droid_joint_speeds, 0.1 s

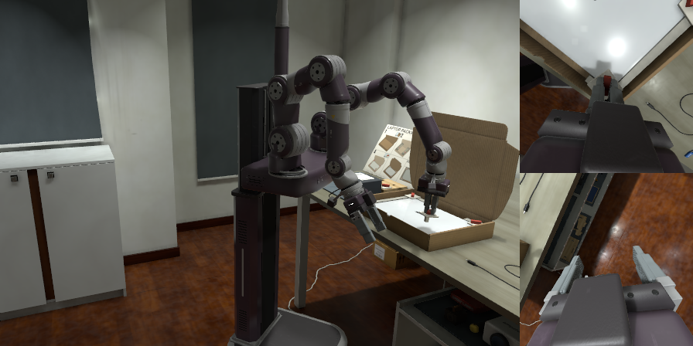R joints 16 -7 62 120 -12 -30 1, 370 -253 159, 56 -5 -83, -8 -100 1, 93. L joints -12 45 14 90 -15 36 105, 481 132 121, -3 16 -99, 98 -16 -5, 12. Torso joints 718. Base. Camera 596 -1422 662, -44 85 -27, 89 46 1

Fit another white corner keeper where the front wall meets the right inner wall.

[0.00, -0.01, 0.00, 0.01, 0.00, 0.00, 0.00, 0.01, -0.35, 0.57, -0.24, -0.82, -0.03, 0.58, 1.12, 0.90, 0.000, 0.000, 0.000, 0.00]
